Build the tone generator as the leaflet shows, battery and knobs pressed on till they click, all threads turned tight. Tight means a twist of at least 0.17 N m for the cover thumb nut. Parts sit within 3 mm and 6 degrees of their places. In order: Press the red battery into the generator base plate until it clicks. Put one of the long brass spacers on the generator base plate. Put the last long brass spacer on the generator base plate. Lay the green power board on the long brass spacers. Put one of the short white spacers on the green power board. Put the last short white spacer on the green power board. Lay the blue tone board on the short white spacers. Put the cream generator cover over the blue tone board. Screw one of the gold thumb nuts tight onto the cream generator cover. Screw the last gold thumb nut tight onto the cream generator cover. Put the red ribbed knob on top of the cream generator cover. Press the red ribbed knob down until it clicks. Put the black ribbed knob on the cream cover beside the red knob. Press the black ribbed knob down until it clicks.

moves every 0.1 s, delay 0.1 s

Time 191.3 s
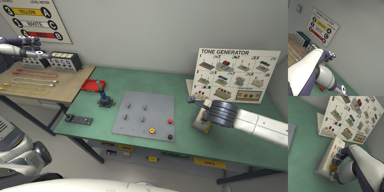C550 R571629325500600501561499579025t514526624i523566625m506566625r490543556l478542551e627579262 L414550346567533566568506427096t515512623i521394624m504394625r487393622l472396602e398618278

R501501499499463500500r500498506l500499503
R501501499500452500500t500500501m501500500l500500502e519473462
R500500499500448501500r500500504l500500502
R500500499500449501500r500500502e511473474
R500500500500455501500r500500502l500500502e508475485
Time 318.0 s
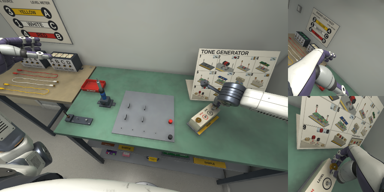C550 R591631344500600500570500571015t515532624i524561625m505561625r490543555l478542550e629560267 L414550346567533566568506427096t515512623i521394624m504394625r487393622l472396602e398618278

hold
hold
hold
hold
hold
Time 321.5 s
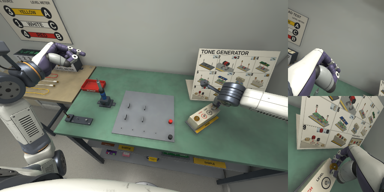C550 R591631344500600500571499571015t516532624i524562625m505561625r490543555l478542550e629560268 L445559349583534544535529411000t521456580i517452624m507456574r490460566l478461560e411627274

L546517504508516506500
L546517504508516506500e513505500
L545518503508516506500e512504502
L546519502508516507500e510503503
L546520501508516506500e510502503
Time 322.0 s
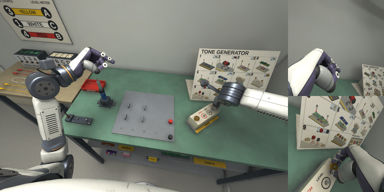C550 R591630344500600500571499571015t516532624i524562625m505561625r490543555l478542550e629560268 L469568350589539524504545411000t521456580i517452624m507456574r490460566l478461560e418630272

L546522500507515506500e511502504
L548525499507515506500e512502504
Rt504530487 L547526498507514506500e513502503
L547527497506513505500
L546528496506513505500
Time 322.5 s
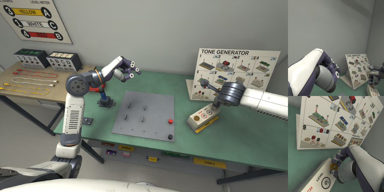C550 R591630344500600500571500571015t516532624i524562625m505561625r490543555l478542550e629560267 L494580348588547505475555420000t521456580i517452624m507456574r490460566l478461560e424631274

L545530494506513505500
L544532493506513505500
L543532492506512505500e502498508
L542532492506512505500e502497510
L541533491506512505500e507497511
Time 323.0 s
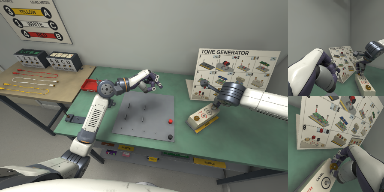C550 R591630344500600500571499571015t516532624i524562625m505561625r490543555l478542550e629560268 L517596344583555491453560435000t521456580i517452624m507456574r490460566l478461560e429631277

Rt503530487 L542533491506512504500e506495515
L543533491506513505500e508493519
L541530492506513505500e507489524
L539526492507513505500e507485528
L538525493505510504500e507484528
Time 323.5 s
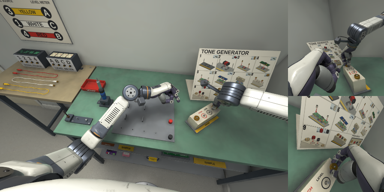C550 R591630344500600500571499571015t515532624i524562625m505561625r490543555l478542550e629560267 L539613338575563479435562455000t521456580i517452624m507456574r490460566l478461560e433628286

L541526493e515490519
L543525493501501501500
L541521493
L534515495
L525511496
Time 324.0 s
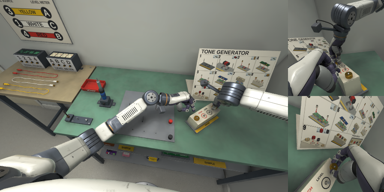C550 R591630344500600500571499571015t515532624i524562625m505561625r490543555l478542550e629560267 L559625334570567475429561464000t521456580i517452624m507456574r490460566l478461560e443624293

L515507498500499500500
L507503500
hold
hold
Rt502530487
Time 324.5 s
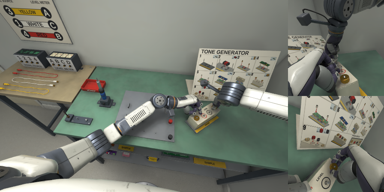C550 R591630344500600500571499571015t515532624i524562625m505561625r490543555l478542550e629560268 L567629333570567476429561464000t521456580i517452624m507456574r490460566l478461560e449624293

L500501500
L499504501
L498506502
L498507502
L498508502
L499507501
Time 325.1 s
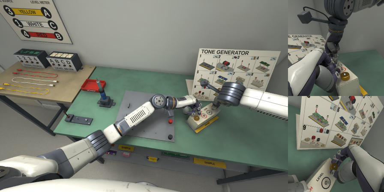C550 R591630344500600500571499571015t515532624i524562625m505561625r490543555l478542550e629560267 L566630334570567476429561464000t521456580i517452624m507456574r490460566l478461560e449624292

L500506500
L501505500i500501500
L501506500
L501507501
hold
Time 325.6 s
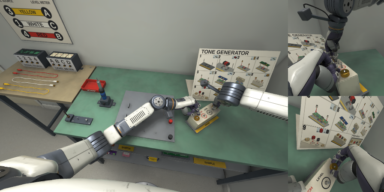C550 R591631344501600500571499571015t515532624i524562625m505561625r490543555l478542550e629560268 L566632334571567476430561464000t521456580i517452625m507456574r490460566l478461560e450625291

L500508501
hold
L501509501
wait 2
R499503500500506501500
R499503500500512501500
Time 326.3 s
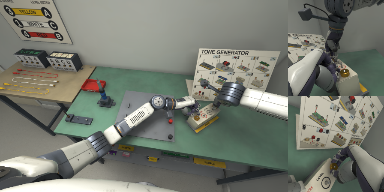C550 R591631344501600500571499571015t515532624i524562625m505561625r490543555l478542550e629560268 L566632334571566476430562464000t521456580i517452625m507456574r490460566l478461560e450625292

R499503500499515500500e492501514 Li500502499
R499503500499515500500
R500503500499510500500 Li500501500
L500509500i500502500
hold
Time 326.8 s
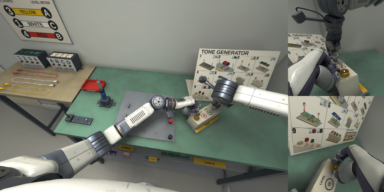C550 R591631344501600501584499554014t510533623i524561625m505563625r490543555l478542550e626561273 L566632334571566476430562464000t521456580i517452624m507456574r490460566l478461560e450625291

hold
Rt508529488m501483492
R499503500499503501500
R499503501499509501500 Li500502499
R499503501500513501500t509529487m499484493 Li500503499
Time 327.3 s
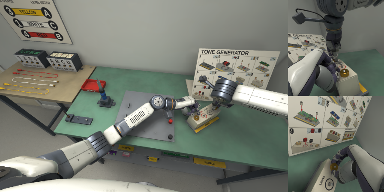C550 R591631344501600500586499551015t511532623i524561625m507563625r490543555l478542550e626561273 L566632334571566476430562464000t521456580i517450625m507456574r490460566l478461560e450625291

R498503501500514501500 Li501505499
R499503500499511501500
R499503500499506500500t512529487
Rt514530487
hold
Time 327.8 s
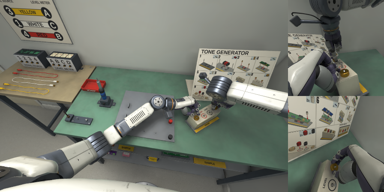C550 R591631344501600500594499535015t508532623i524560625m508564625r490543555l478542550e623563277 L566632334571566476430562464000t521456580i518451625m507456574r490460566l478461560e450625291

hold
R499503500499506501500t516530487m497483493
R500503500500511501500 Li500503499
R501503499500514501500e494501508
R501503499499513501500t518531486m499482492
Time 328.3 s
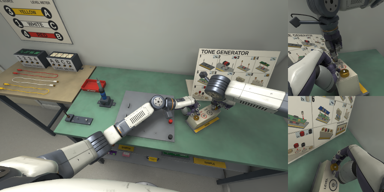C550 R591631344501600501597499526015t508532623i524560625m506564625r490543555l478542550e622563278 L566632334571566476430562464000t521456580i517451625m507456574r490460566l478461560e450625291

R501503500499509501500 Li500504498
Li500505498
Li500504499
Rt518531486i496483493m498484493 Li500503499
Li500504499
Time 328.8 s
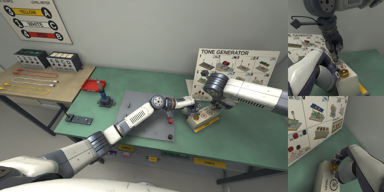C550 R592631343500600500599499517014t510532623i524561625m507562625r490543555l478542550e621563280 L566632334571566476430562464000t521456580i517451625m507456574r490460566l478461560e450625292

R499503501500504500500t519532486
R499503501500510501500 Li501506498
R499503502499514501500 Li500505498
R500503502499515501500t519532485i496481492
R500503501500512500500t510531486i496482493
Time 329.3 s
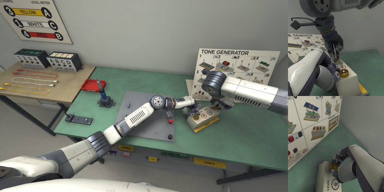C550 R592631343500600500600500504013t521533624i524561625m505562625r490543555l478542550e620564281 L566632334571566476430562464000t521456580i517452625m507456574r490460566l478461560e450625291

Rt492522489i498488495m501487493 Li500505498
R495501499499502501500t489505498m501491496 Li500504498
Rt490507497i499489496m500489495 Li500504498
L501509499
Rt490509496i499488496m500488495
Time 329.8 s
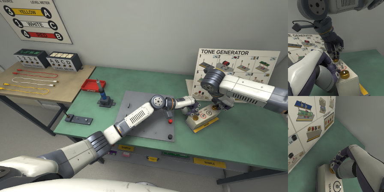C550 R592631343501600500600499495000t529553616i522556623m505556623r490543555l478542550e618565283 L566632334571566476430562464000t521457580i518455623m507456574r490460566l478461560e449625291

Rt491510496i499488496 Li500503498
R500501501500500500500i499487495 Li500502499
Rt491511495m499488494
Rt491512494i499486494 Li500501499
Rm499490495 Li500500499
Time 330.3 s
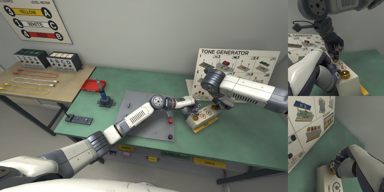C550 R593631343501600500600499494000t529553617i522555624m507552623r490543555l478542550e618565283 L566632334571566476430562464000t521457581i518456623m507456574r490460566l478461560e449625292

Ri498486495 Li499499500
L501509500i499498500
Rt493508496i498488496m498493496r500501499l500500499 Li499497500
R498497502t491503497i499493497m498496497r499500500l501500500 Li499497501
R498491501500500502500t489488503i500504501m500507501r500499502l501498503 Li499496501
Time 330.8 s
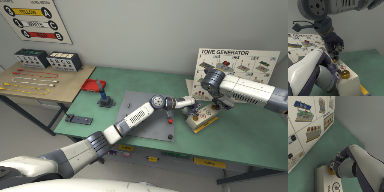C550 R593631343501600500600499494000t529552618i522555625m506551622r490544555l478542550e618565283 L566632334571566476430562464000t521457581i518456623m507456574r490460566l478461560e449625292

R499485501t490472505i501516502m500518503r500498507l501497507 Li498495501
R500482501t489469505i501519502m500520503r500497509l501498505e502488500 Li498493502
R501486501t494479503r500498507l500499503e501488501
R501493501r500499504l500500502e500493501 Li498493501
Ri501501499 Li498492502
